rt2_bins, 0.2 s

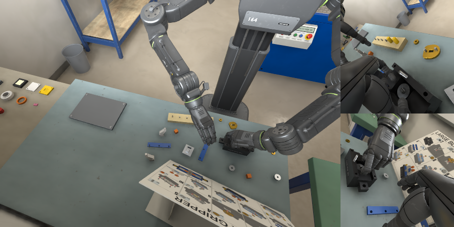R 564 -135 80, 13 18 -98, 69 70 22, 81, tips 13 -10 103, 18 89 104, 3 90 105, -11 90 102, -24 88 86. L 554 -5 30, 0 0 -100, 25 97 0, 22, tips 14 -15 90, 14 -62 91, 5 -37 58, -8 -35 49, -18 -33 46. Base. Camera 894 -164 677, -52 -18 -84, -30 95 -1

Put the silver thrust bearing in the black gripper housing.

0 128 128 128 128 128 128 0 128 128 128 128 128 128 128 128 128 128 128 128 128 128 128 127 128 131 127 126 135 183 128 128 128 128 128 128 128 128 129 128 128 131 128 128 129 128 128 128
